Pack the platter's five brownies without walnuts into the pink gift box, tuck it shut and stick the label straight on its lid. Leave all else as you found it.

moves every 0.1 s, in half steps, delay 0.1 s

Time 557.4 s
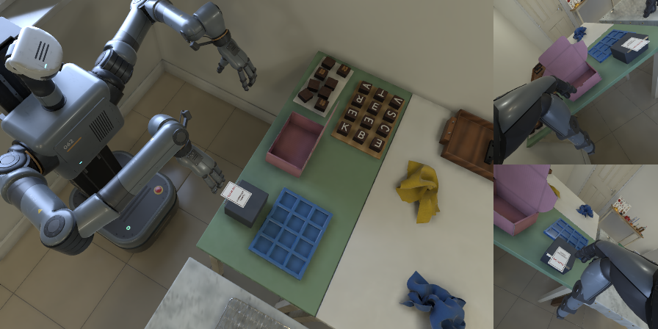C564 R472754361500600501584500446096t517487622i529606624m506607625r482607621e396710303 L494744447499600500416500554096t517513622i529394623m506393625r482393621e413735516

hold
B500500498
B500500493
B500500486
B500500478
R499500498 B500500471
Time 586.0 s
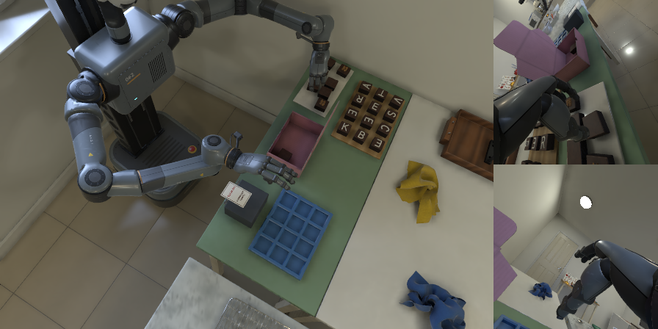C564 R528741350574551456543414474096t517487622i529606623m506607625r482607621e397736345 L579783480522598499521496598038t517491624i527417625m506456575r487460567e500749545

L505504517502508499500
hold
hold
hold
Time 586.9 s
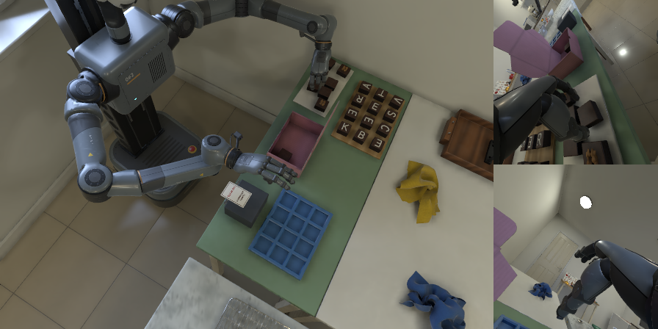C564 R528741350574551456543414474096t517487622i529606623m506607625r482607621e397736345 L580785481522598500520495598038t517491624i527417625m506456575r487460567e501750545

hold
hold
L500520500t500496500i500505500
L500540500
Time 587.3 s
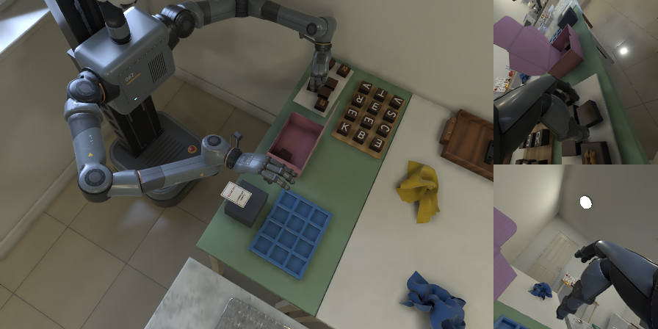C564 R527741350574551456543414474096t517487622i529606623m506607625r482607621e397736345 L581787481522598501519495598037t517490624i527418625m506456575r487460567e501751545

L499536502t500496500
L501518502t500497500i500505500e497500503
Lt500497500i500505500
Lt500497500i500505500
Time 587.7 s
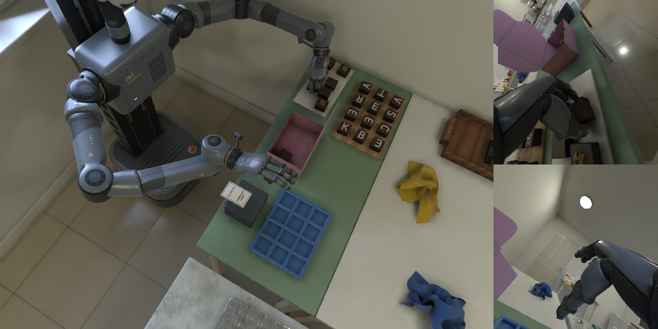C564 R527741350574551456543414474096t517487622i529606623m506607625r482607621e397736345 L581792481522598501519495598029t517486624i526424625m506456575r487460567e500752545

Lt500496500i500506500
L499494498t500498500i500503500
L498468494500494500500t500495500i499505499m500500497r500500498
L494442485500486500500r500500497
L485444465500478500500t501493499i500506499m500500497
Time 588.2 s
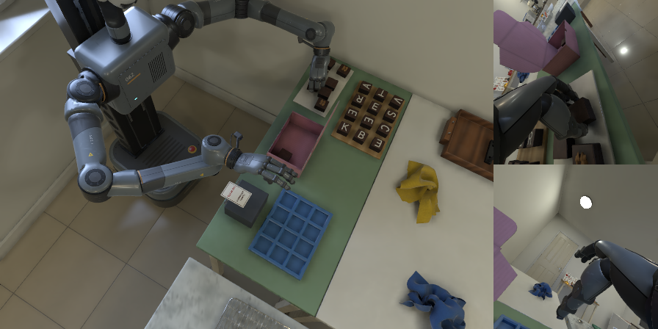C564 R528741350574551456543414474096t517487622i529606623m506607625r482607621e397736345 L580788480522598502516495599027t517485624i526427625m506456573r487460566e500750546

L478464446500470500500m500500497r500500497
L475478436500466500500m500500497r500500497
L474482435498466499500m500500497
L477480436498466499500
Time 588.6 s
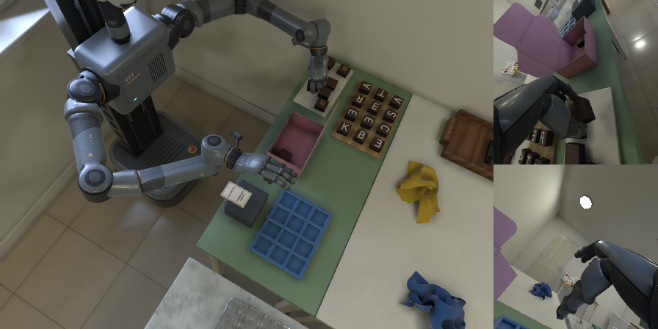C564 R528741350574551456543414474096t517487622i529606623m506607625r482607621e397736345 L576781469521597507493494600025t517483623i526428625m506456570r487460562e500747547

L475480436500466500500i500506499m500500498r500499498
L474482435500466500500
L474482435498466501500
L475484436498466501500
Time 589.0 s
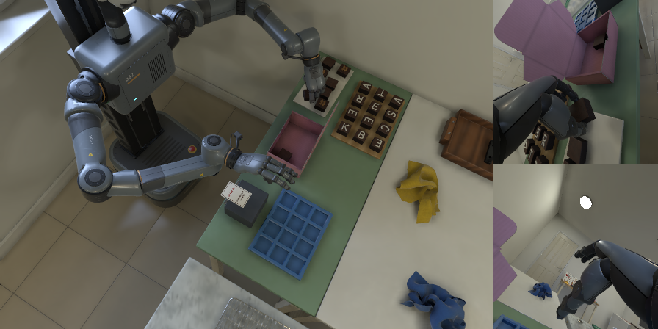C564 R528741350574551456543414474096t517487622i529606623m506607625r482607621e397736345 L570777455519597512467495594024t517483623i526428625m506456567r487459560e503747542

L475488436500466500500
L474492435500464500500
L474496435500464500500
L474498435500466500500
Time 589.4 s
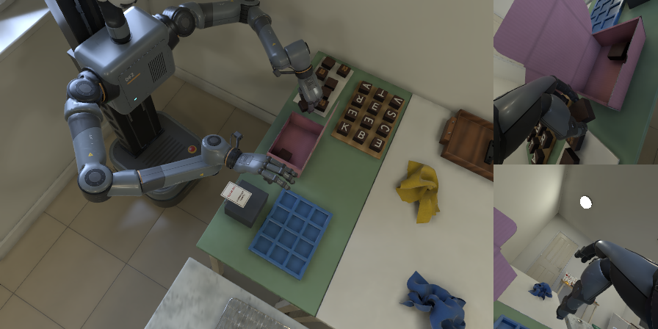C564 R528741350574551456543414474096t517487622i529606623m506607625r482607621e397736345 L565775441516597517443495582024t517482623i526429625m506456567r487459559e509751531

L474498435498466501500
L475500436498466501500
L475500436500466500500
L474500435500466500500
